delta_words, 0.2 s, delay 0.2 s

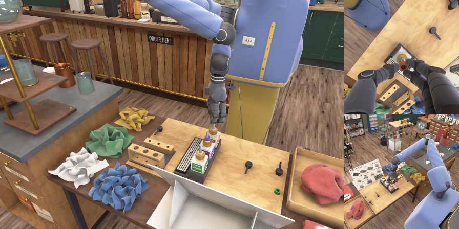R 178 607 871, -1 100 -4, 22 -4 -98, 10, tips 0 -17 176, 15 18 178, -15 14 178. Base. Camera 803, -1 56 83, 100 1 0

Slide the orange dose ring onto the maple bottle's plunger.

R down 19 close 10t500508497i500492497m500495498 B500500500
